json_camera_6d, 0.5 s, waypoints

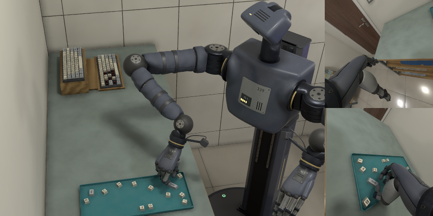R 30 272 1718, -1 80 61, -56 50 -66, 9, tips 17 30 106, 18 64 108, 6 44 74, -9 40 66, -21 40 59. L 374 289 1377, -1 80 61, 68 -44 59, 96, tips 15 12 123, 21 -106 124, 4 -106 125, -13 -107 122, -28 -104 102. Base. Camera 1284, 1 -80 -61
{"right": {"position": [0.030, 0.272, 1.718], "rotation": [0.831, 0.342, -0.438, -0.556, 0.499, -0.665], "gripper": 0.009, "thumb": [0.017, 0.030, 0.106], "index": [0.018, 0.064, 0.108], "middle": [0.006, 0.044, 0.074], "ring": [-0.009, 0.040, 0.066], "little": [-0.021, 0.040, 0.059]}, "left": {"position": [0.374, 0.289, 1.377], "rotation": [-0.737, -0.413, 0.535, 0.676, -0.443, 0.589], "gripper": 0.096, "thumb": [0.015, 0.012, 0.123], "index": [0.021, -0.106, 0.124], "middle": [0.004, -0.106, 0.125], "ring": [-0.013, -0.107, 0.122], "little": [-0.028, -0.104, 0.102]}, "base": [0.000, 0.000, 0.000]}

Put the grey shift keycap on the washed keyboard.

{"right": {"position": [0.034, 0.280, 1.714], "rotation": [0.833, 0.338, -0.437, -0.553, 0.497, -0.669], "gripper": 0.009, "thumb": [0.017, 0.030, 0.106], "index": [0.017, 0.063, 0.107], "middle": [0.006, 0.043, 0.073], "ring": [-0.009, 0.040, 0.066], "little": [-0.021, 0.040, 0.058]}, "left": {"position": [0.374, 0.288, 1.378], "rotation": [-0.737, -0.413, 0.535, 0.676, -0.443, 0.589], "gripper": 0.096, "thumb": [0.015, 0.012, 0.123], "index": [0.021, -0.106, 0.124], "middle": [0.004, -0.106, 0.125], "ring": [-0.013, -0.107, 0.122], "little": [-0.028, -0.104, 0.102]}, "base": [0.000, 0.000, 0.000]}
